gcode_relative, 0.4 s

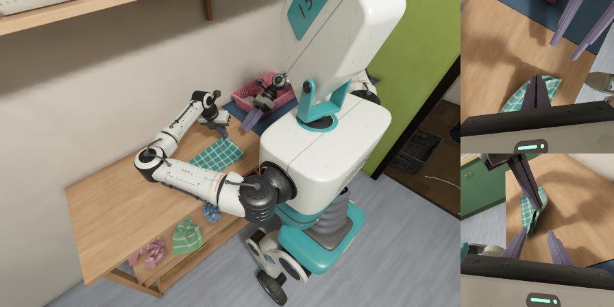R 439 -83 102, 7 80 -60, 84 -36 -39, 52. L 471 19 103, 4 -33 -94, -86 -50 14, 2. Base. Camera -118 419 773, 54 -38 -75, -66 -75 -9

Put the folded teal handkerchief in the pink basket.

T1 G91 G1 X-3.0 Y36.1 Z-16.4 A2.9 B5.1 C-0.2 S43.6
T2 G91 G1 X0.0 Y0.0 Z0.0 A0.0 B0.0 C0.0 S0.0
